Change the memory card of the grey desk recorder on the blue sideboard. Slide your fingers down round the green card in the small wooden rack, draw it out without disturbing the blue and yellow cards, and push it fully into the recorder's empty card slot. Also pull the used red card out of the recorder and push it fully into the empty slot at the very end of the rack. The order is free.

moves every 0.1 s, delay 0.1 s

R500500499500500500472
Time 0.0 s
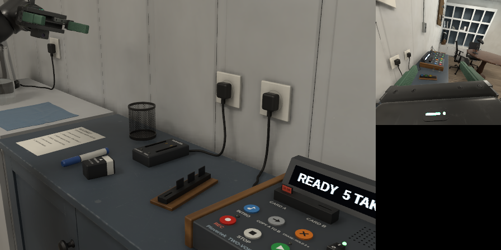C518 R432526509575507434437477426110e369453492

R501501498501501500500
R504503497502503500500
R509507494505505500500
R515513491508508499500
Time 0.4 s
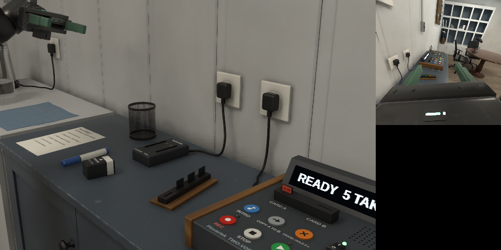C518 R433527508573508432434479428082e369453493

R520517488510512499500
R524520486512514499500
R526521485513514499500
R525521485513515499500
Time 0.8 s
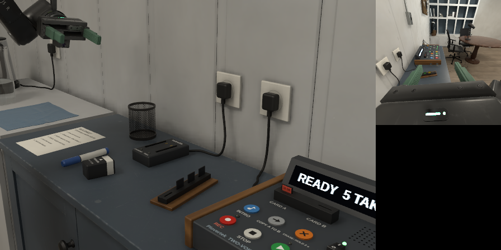C518 R443535503559519422422491439082e377456496

R525522486513515499500
R525522486513514499500
R525521486513514499500
R525521487513515499500
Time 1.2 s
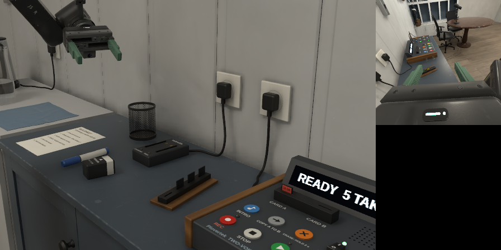C518 R454545497541535416410502457082e387460498

R525522488513515499500
R525522488513514499500
R525521487513514499500
R525521487513515499500
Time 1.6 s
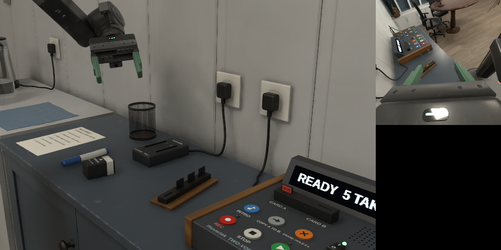C518 R466555492522551417402510480082e399464497

R525521488513515499500
R525521489513514498500
R524521489513514498500
R525522489513515499500
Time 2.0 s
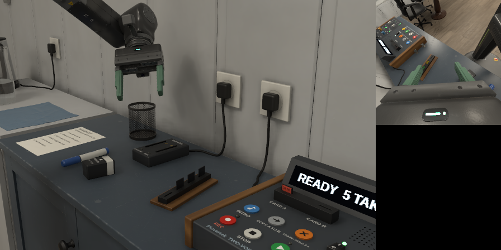C518 R477564487505566425401513505082e411469495

R526521490513515499500
R526521490513514499500
R525521490513514498500
R525521490513515498500
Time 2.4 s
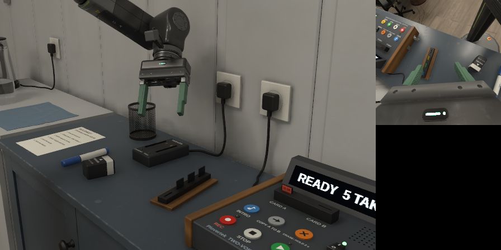C518 R489574483490579440405511530082e423475491

R523521490513514499500
R519523490512513499500
R512523491511512499500
R506521492509510499500
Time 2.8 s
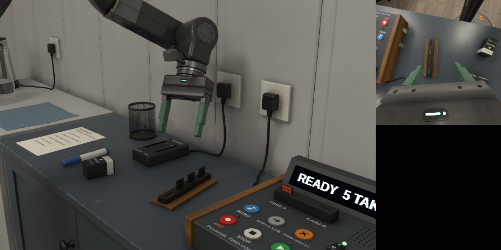C518 R498583479481588457413505549082e433482485

R501519493507508499500
R498516494505506499500
R497512494503503499500
R497508496
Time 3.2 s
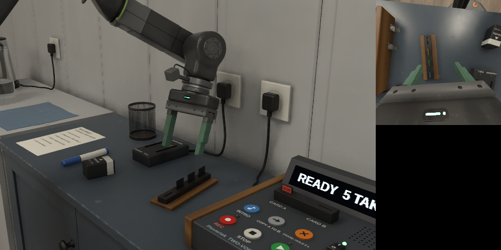C518 R499593476477593470420500560082e438484481

R498505498
hold
hold
hold
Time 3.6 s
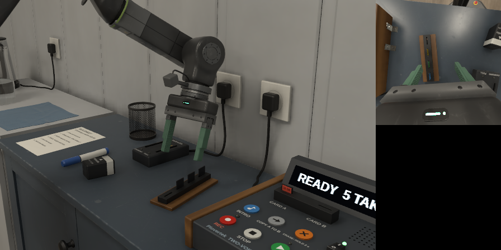C518 R499595475478593470420500560082e439485480

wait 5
R498499499
R498498499
hold
hold
R499500499500500500460
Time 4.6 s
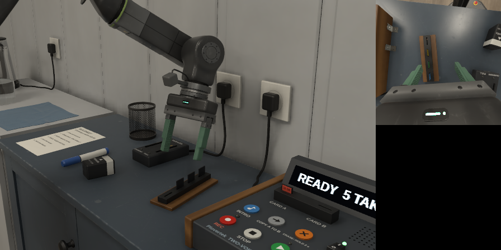C518 R499594475478593470420500560082e438485480

R502501497500500500460
R506503493500500500460
R510506489
R512509487500500500460
R509511489500500500477
